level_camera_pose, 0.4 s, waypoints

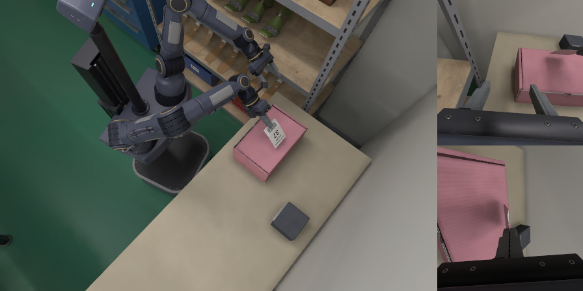R 177 1093 517, 58 64 -50, 48 -77 -42, 0. L 206 1093 738, 60 59 -54, -67 -1 -75, 70. Base. Camera 1329, -3 93 36, 100 3 0
R544773379558564450548423458000 L551773435560559446433499425070 B500500500

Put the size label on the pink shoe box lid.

R543782380558564450549423459000 L551773434
